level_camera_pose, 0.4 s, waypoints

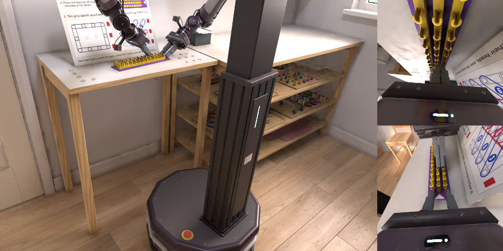R -86 397 1327, -58 57 -58, -71 -1 71, 27. L -159 378 1264, 47 74 48, -71 -1 71, 1. Base. Camera 1216, 3 51 86, 100 -7 0
R479599582442557442429499571027 L460594566547574548429499571001 B500500500

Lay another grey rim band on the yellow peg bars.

R479602581443560443429500571027 L458595568547574547429500571005 B499500500
